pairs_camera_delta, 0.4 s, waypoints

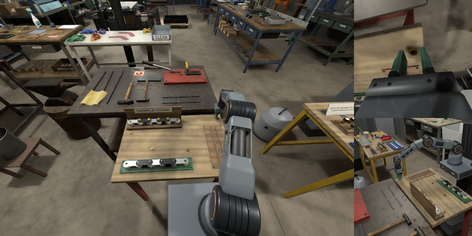R 303 -14 936, 0 67 75, 100 -3 3, 32. Base. Camera 724, 0 -66 -75

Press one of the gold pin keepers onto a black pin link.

position x=+0 y=+11 z=+13 rotation rx=+0.2 ry=+0.0 rz=+0.0 | base forward=+0 left=+0 turn_left=+0.0
